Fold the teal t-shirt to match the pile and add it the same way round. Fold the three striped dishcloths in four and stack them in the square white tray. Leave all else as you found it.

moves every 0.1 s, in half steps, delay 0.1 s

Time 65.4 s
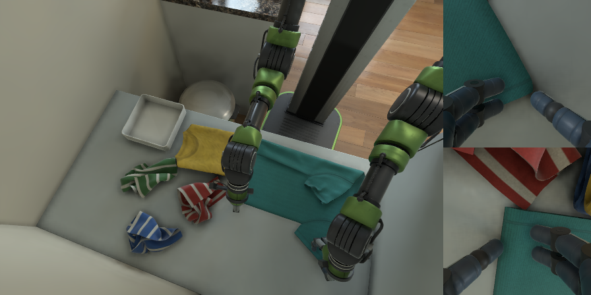C568 R503702286501600507509493599026t500478646i512521647m488521646e536647381 L566702239499600507510507401025t500522646i512480646m488480646e613628323

R500506504 L502506504
R498506504 L502508504
R498506504 L502506504
R498506504 L502506506
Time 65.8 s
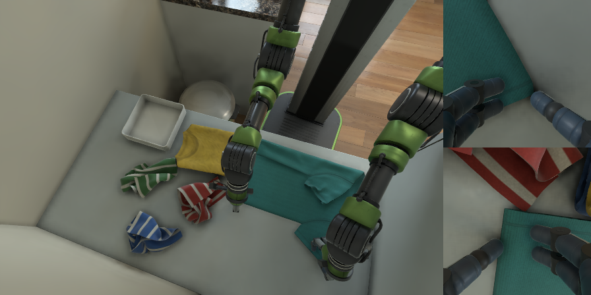C568 R503703286501600507509493599026t500478646i512521647m488521646e536647381 L566703239499600507510507401025t500522646i512480646m488480646e613628323

R498508504 L502506504
R498508504 L502506504
L502504504
hold
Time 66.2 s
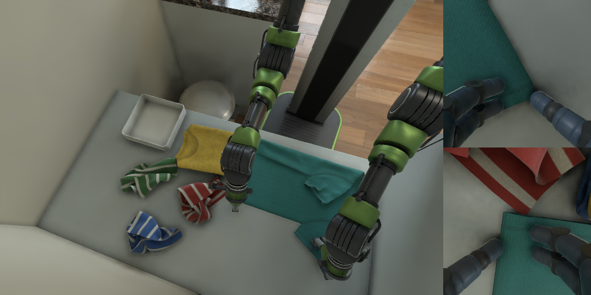C568 R503704286501600507509493599026t500478645i512521647m488521646e536647381 L566704239499600507510507401025t500522645i512480646m488480646e613628323

hold
Rt500502500i500498500m500499500 Lt500497500i500502500m500502500
R500502504t500507498i500494499m500495499 L502502506t500492497i500506498m500506498
Rt500515494i500488496m500489496 Lt500484494i500512496m500512496
R502502506t500523490i500482493m500482494 L502502508t500478490i500517494m500517494
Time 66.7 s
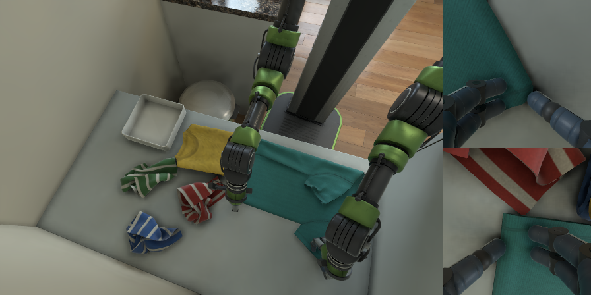C568 R503705287501600507509493599019t500482644i512518646m488518646e536647381 L566705239499600507510507401017t500517644i512483646m488483645e613628323

R502498506t500522489i500481492m500481493 Lt500481491i500516494m500516494
Rt500515493i500486495m500486495 L500498508t500488495i500512496m500511496
Rt500511496i500489497m500489497 Lt500493498i500508498m500507498
R500498504t500513495i500488496m500488496 L500498508t500491496i500510496m500509497
